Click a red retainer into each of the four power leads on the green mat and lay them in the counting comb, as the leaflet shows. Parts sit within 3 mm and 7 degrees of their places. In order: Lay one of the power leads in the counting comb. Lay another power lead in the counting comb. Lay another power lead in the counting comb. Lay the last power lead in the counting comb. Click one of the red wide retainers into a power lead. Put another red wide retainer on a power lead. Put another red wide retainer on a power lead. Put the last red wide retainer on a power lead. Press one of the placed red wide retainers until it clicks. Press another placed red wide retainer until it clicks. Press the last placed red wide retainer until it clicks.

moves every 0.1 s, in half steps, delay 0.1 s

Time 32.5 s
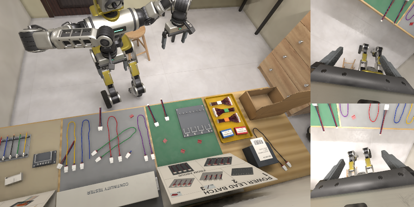C561 R464663382500600500411500455110e393620384 L539652426500600500411500454110e558612493

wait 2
R502502504503502499500
R507504511507504497500
R513504517510506495500
R516506524514508492500e500500500
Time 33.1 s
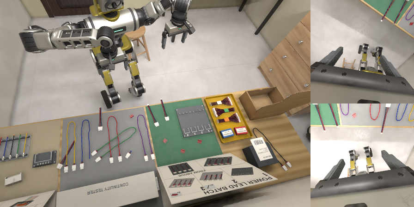C561 R466664384502600504410504457110e393620383 L539652426500600500411500455110e558612493

R520506532520510491500e499498502
R525504539525514490500e498502499
R529502544531518488500e499504497
R533500549536522487500e498506496
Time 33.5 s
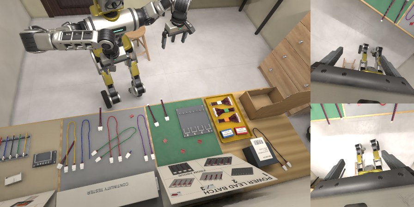C561 R470665391510598518407515466110e393620383 L539652426500600500411500455110e558612493

R537494554539526486500e498506496
R542488554545530488500e499506497
R546480555550536488500e500506496
R553470552555540492500e500508496
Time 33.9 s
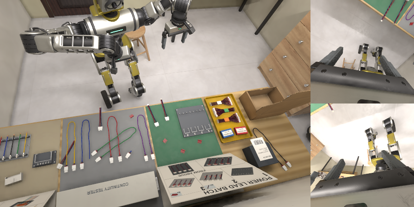C561 R480662404527584546405532498110e393622383 L539652426500600500411500455110e558612493

R556462546560544495500e500508496
R559454537563548497500e499510494
R562448525568552500500e497510493
R566444508573556503500e499510494
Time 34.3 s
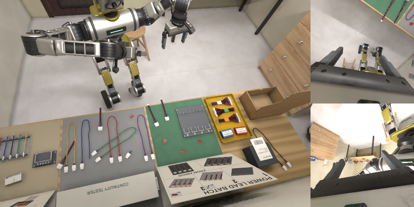C561 R491654411546561564412527539110e394623382 L539652426500600500411500455110e558612493

R568442488580558507500e499510494
R568446469584562512500e499510494
R566452451589564520500e499508494
R562464435595566526500e498508496
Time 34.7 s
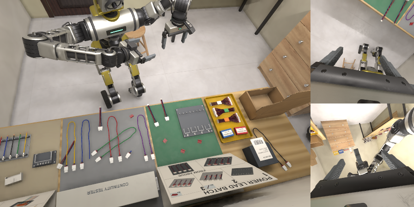C561 R505643408573526563439484577110e394624381 L539652426500600500411500455110e558612493

R557480420600568532500e499506497
R549500413609568537500e501504498
R539520411616566541500
R526538420617564542500
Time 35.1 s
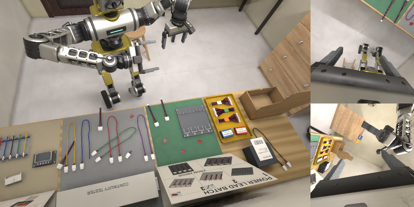C561 R517640390594508533488418556110e394625380 L539652426500600500411500455110e558612493

R512550435614560540500
R499558448609558537500
R489566460605558535500
R483570471599558533500e506482509
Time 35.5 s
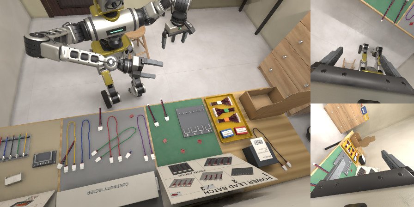C561 R519651377597523501522406473110e395624381 L539652426500600500411500455110e558612493

R474572481594558530500e507478511
R464572490588560529500e506480513
R455574496585562529500e505484510
R451572503579564528500e505484510
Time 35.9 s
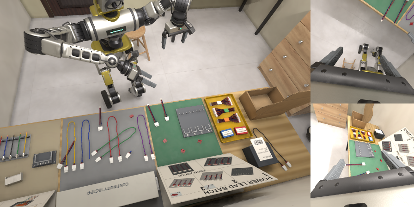C561 R512667373586549485511453413110e395621383 L539652426500600500411500454110e558612493

R446570511572564528500e506484509
R440566517566566529500e505486510
R436562519560566528500e505486510
R433556524553564528500
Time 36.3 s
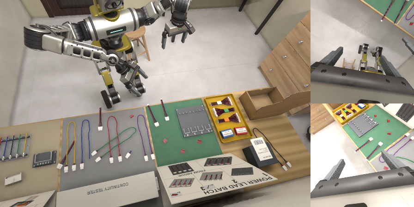C561 R498683376561577481463506407110e397617385 L539652426500600500411500454110e558612493

R431548528546562528500
R432544531541560528500
R434536530537558528500
R438530532531554526500
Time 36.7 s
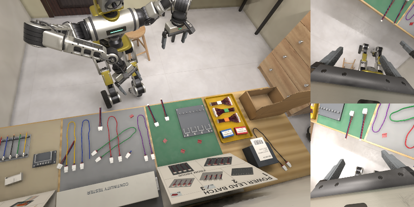C561 R484692383536592486424520438110e397615387 L539652426500600500411500455110e558612493

R441524531526550526500
R444518529522546525500
R450514528519540523500e502496501
R455510526513534520500e500498500
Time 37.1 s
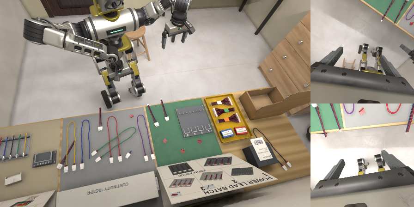C561 R473696389517598493406514467110e398613388 L539652426500600500411500455110e558612493

R460508522510530518500
R468506518509524515500
R474504515507518511500
R482502510504514509500
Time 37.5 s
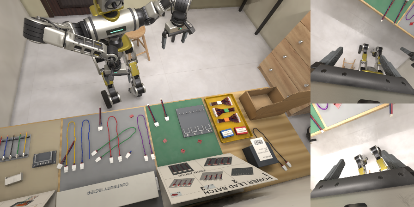C561 R465698393504600498401504488110e398612389 L539652426500600500411500455110e558612493

R489500507503510507500
hold
R499500502
hold
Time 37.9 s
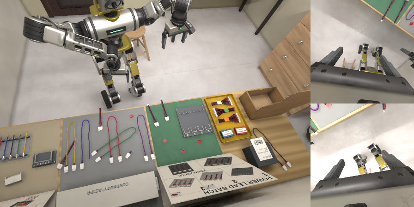C561 R463698394500600500400500494110e398612389 L539652426500600500411500455110e558612493

R500500500
hold
B501500503
B503500512
B506500525
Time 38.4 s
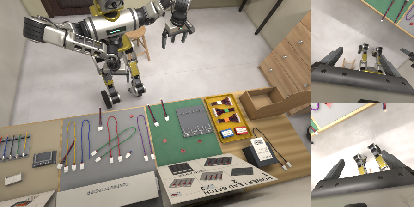C561 R463698394500600500400500493110e398612389 L539652426500600500411500454110e558612494

B509500538
R502500501 L502500501 B512501548
B515501557
R503500500 B517501566
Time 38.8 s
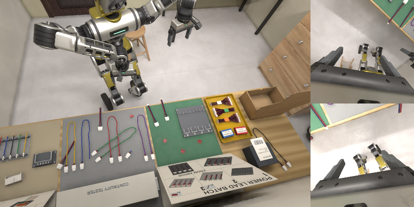C561 R479698394500600500402500479110e415612379 L549652436500600500419500442110e558612505

B518501572
L501500501 B518501576
B519501577
B519501577
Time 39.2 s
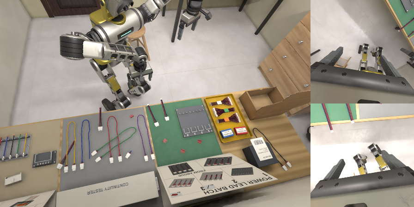C561 R499698395500600500408500461110e436612370 L559652451500600500432500427110e555612519

B519502575
B517502571
B516501564
B514500556
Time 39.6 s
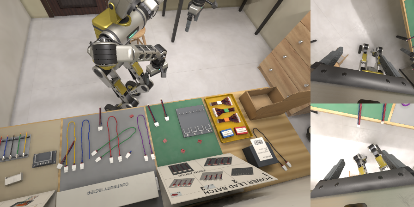C561 R521698403500600500419500442110e466612364 L568652470500600500449500414110e549612535

B511500546
L499500498 B508501535
B506501523
B503500511
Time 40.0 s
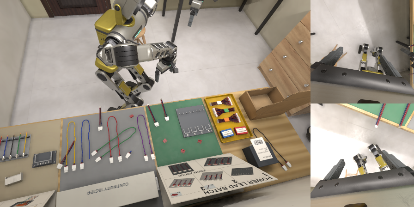C561 R533698409500600500427500432110e485612363 L571652481500600500461500408110e543612545

R497500499 L499500498 B505499497
B513499482
B526499467
R503502497 L505502496 B537499454
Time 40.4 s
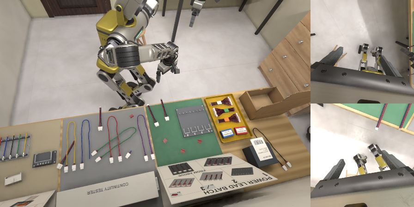C561 R534698406501600500425500433110e487612362 L574652477500600500458500409110e545612543

L504502494 B546498443
B552497434
B556497428
B558496426
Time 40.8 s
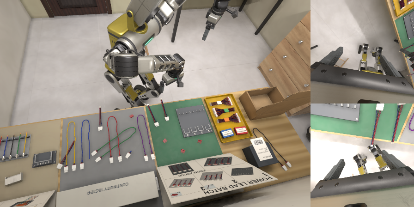C561 R541698381500600500413500450110e485612347 L595652442500600500441500420110e582612512

R499500498 B557496428
B553496433
B547497440
R500500503 B539498450
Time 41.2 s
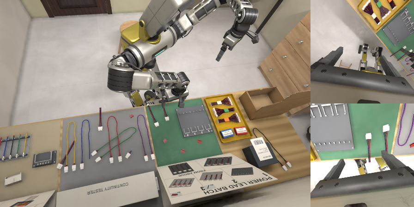C561 R543698358500600500406500467110e482612337 L607652409500600501427500432110e604612484

B529499462
B517500476
L499498504 B506500491
R500498503 L499498507
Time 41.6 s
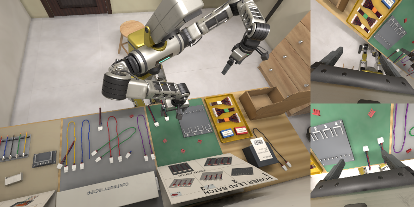C561 R542698347500600500403500476110e479612330 L611652390500600501421500439110e618612461

hold
hold
hold
hold
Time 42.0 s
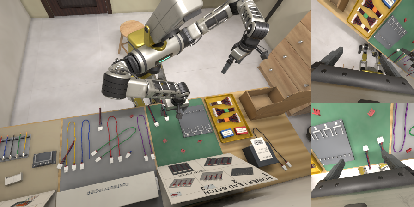C561 R542698347500600500403500476110e479612330 L611652392500600500421500439110e618612462

R500502500
R496514502
R490532502497500500500e504516487
R483556504e509532476
R480574507497502500460e513548465
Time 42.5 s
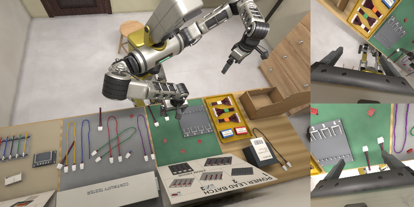C561 R541701347500600499403500476110e480613329 L611652392500600500421500439110e618612462

R485576505497502500460e520552467
R493564502499500499460e515552468
R497542500499500499466e510536480
R500524500
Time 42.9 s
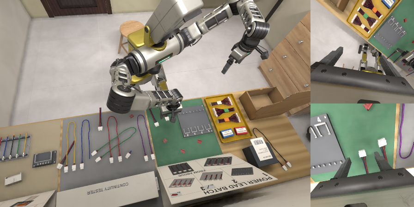C561 R538716348500600498403500477070e483624322 L611652392500600500421500439110e618612462

R500512500
R500504500
hold
hold
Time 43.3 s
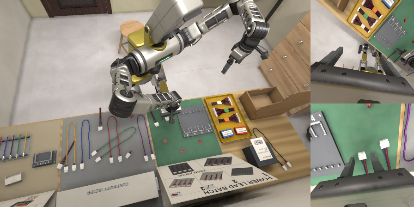C561 R538720348501600497403500477046e484626321 L611652392500600500421500439110e618612462

hold
R500508500500498500488
R499516501e502520491
R499516501e501526487
R500512500e499522489
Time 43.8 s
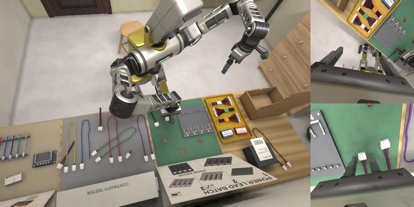C561 R538721348501600497403500476034e485628320 L611652392500600500421500439110e618612462

Re500512494
hold
hold
R500500500500500500466
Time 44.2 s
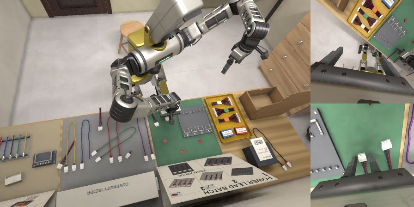C561 R538723348501600497403500476034e485631318 L611652392500600500421500439110e618612462

hold
hold
hold
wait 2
R500490500
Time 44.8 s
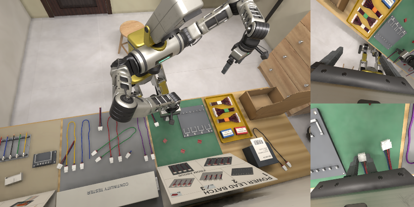C561 R538723348501600497403500476023e485631318 L611652392500600500421500439110e618612462

R501476501
R508456500
R520442496
R553442489
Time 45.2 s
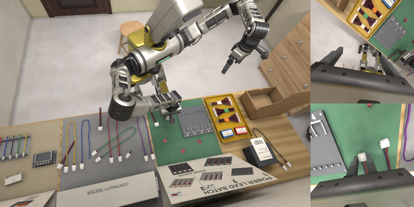C561 R539716348501600497403500476023e482627320 L611652392500600500421500439110e618612462

R586452483501502501500
R605472482e576502518
R612488481e584512520
R612498481501500499500e586522521
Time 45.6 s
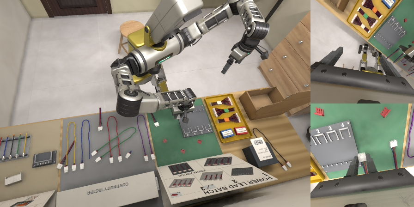C561 R555708345500600498403499477023e492627322 L611652392500600500421500439110e618612462

R614500479501502499500e583528524
R614502479e588536531
R614504479e588542540
R605510479501500499500e584546544
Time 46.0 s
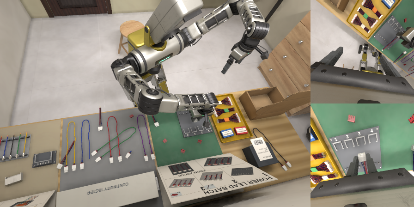C561 R582707340499600499403499478023e516635330 L611652392500600500421500439110e618612462

R591518483
R557534487
R527544494
R507536495
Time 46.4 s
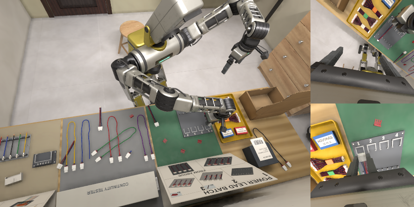C561 R597711338499600501402500478023e527643336 L611652392500600500421500439110e618612462

R501522499499502499500
R500510497
hold
R500502500
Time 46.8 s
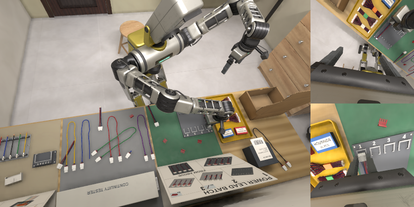C561 R598717337500600500402500479023e528646336 L611652392500600500421500439110e618612462

hold
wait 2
R500508500
R500516500
R501518499
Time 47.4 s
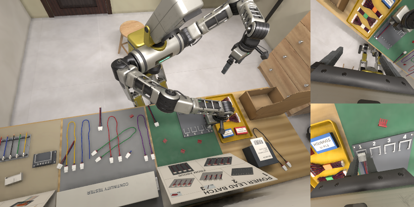C561 R598718337500600500402500479023e528647336 L611652392500600500421500439110e618612462

R501514499
R500510500
R499508501
hold
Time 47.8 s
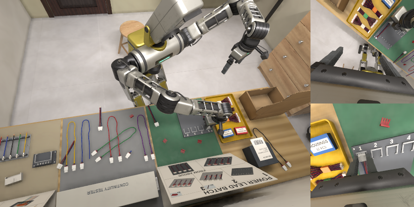C561 R599721337500600500402500479023e528649336 L611652392500600500421500439110e618612462

hold
hold
R500500500501498501511
hold
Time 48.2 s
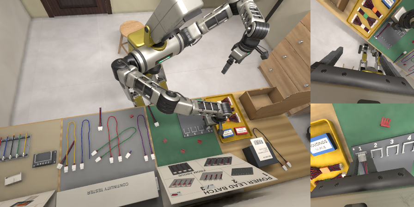C561 R599721337500600499402500479023e528649336 L611652391500600500421500439110e618612462

R500500500500500500500
hold
R499492499
R500478500
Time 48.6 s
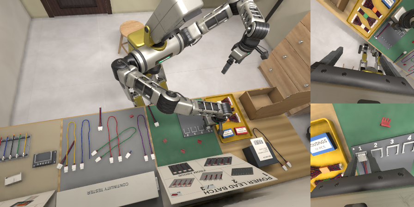C561 R599721337500600500402500478034e528649336 L611652392500600500421500439110e618612462

R484464499
R456458501500498500500e459450474
R424464501500494500512
R395478502500492500500
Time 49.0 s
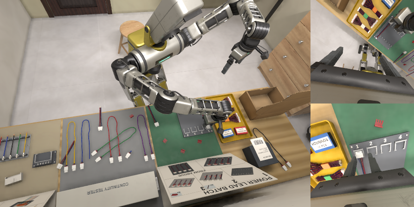C561 R594715337500600500403500477034e524643334 L611652392500600500421500439110e618612462

R378490500500492500500
R373496500499492501500e393460457
R371500502499492501500e397466468
R371500502499492501500e390474473
